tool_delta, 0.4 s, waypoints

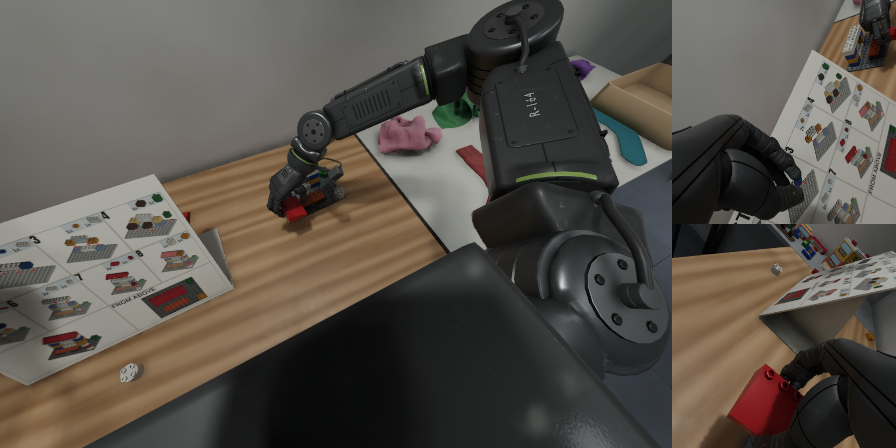R -108 454 312, 0 100 0, -87 0 -50, 43, tips 12 10 105, 20 65 105, 5 66 105, -8 35 48, -19 35 43. L -487 244 56, 0 100 0, -13 0 -99, 3, tips 13 -31 105, 20 -47 106, 5 -47 106, -8 -34 56, -18 -33 51. Base. Camera 561, 0 86 51, 100 0 0

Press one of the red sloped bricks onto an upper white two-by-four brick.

R454487481499500565485t501511499i499494500m500495499r500500500l500500500 L500500500500500500501t500500500i500501500m500500500r500501500l500500500 B500500500
